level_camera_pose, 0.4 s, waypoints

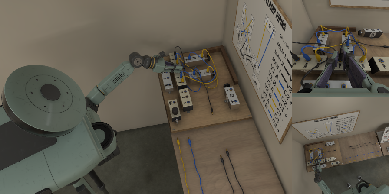R 30 1222 1101, 87 48 11, 14 -3 -99, 11. Base. Camera 1326, -10 80 60, 99 12 0
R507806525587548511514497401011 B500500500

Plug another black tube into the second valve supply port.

R508810525587549510514496401000
